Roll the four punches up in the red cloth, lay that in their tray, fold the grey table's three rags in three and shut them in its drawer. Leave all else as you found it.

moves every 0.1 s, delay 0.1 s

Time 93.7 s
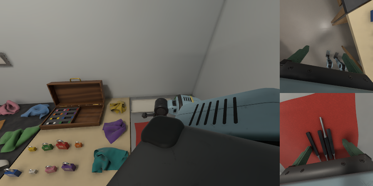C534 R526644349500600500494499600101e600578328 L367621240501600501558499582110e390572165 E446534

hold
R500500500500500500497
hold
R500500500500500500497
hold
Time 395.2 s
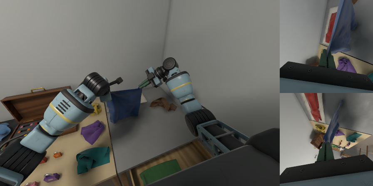C537 R500591384424565503540550423003e563590318 L456595369492573567527567431002e413584279 E483537

R506518482501499499500 L505517484497499500500
R506518482501498499500 L506518483497499500500
R506518482501498499500 L506518483497499500500
R506517483501498499500 L506518483496499500500
R507517483 L506517483496499500500
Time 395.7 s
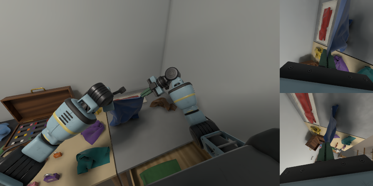C537 R503601375425566503543551425003e568601310 L459604360490577563528563427002e412589276 E483537

R506517483501499498500 L506517483496499500500
R506518483501499498500 L505517483496499500500
R506517483501498498500 L505517483497499500500
R507517482 L506518483497499500500
R507517482501498499500 L506517483497499500500
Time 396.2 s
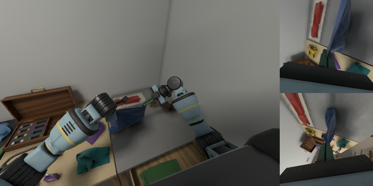C537 R506610366427568502546551428003e573609302 L462613351489581558530558424002e412594272 E483537

R506518482501498499500 L506517483496499500500
R506517483501498498500 L506517483496499500500
R507517483501498498500 L506517483496500500500
R507517482501498498500 L506517483497500500500
R507517482501498498500 L506518483497499500500
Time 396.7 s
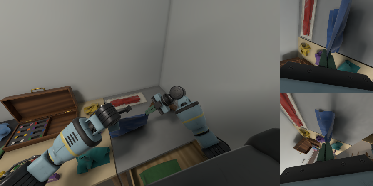C537 R510620356429570501550552430003e579615294 L465622342489585552531553421002e413600269 E483537

R506517482501498499500 L506517483497499500500
R506517483501498499500 L506516483496500500500
R507517482501498498500 L506517483496500500500
R507517483501498498500 L506517483496499500500
R507518482501498498500 L506518483496499500500
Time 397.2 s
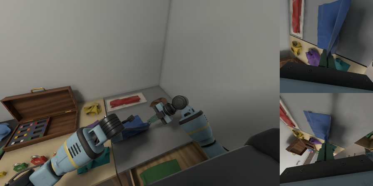C537 R513629346431572500553551433003e584619284 L469631333488587547532548418002e414605264 E483537

R507517482500498498500 L506517483496499499500
R507516482500497498500 L506517483496499499500
R507517482501497498500 L506517482496499500500
R507518482501497498500 L507517483495500500500
R508517482500498498500 L507517483495500500500
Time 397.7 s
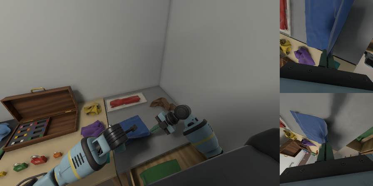C537 R517638337433575498558550436003e589622275 L472641323488591540533542416002e416610260 E483537

R507517482500498498500 L506517483495499500500
R507516482501497498500 L506517482495499500500
R507516481501497498500 L507516482495499500500
R508515481501497498500 L508515481495500499500
R508513481501497498500 L508513481496500499500
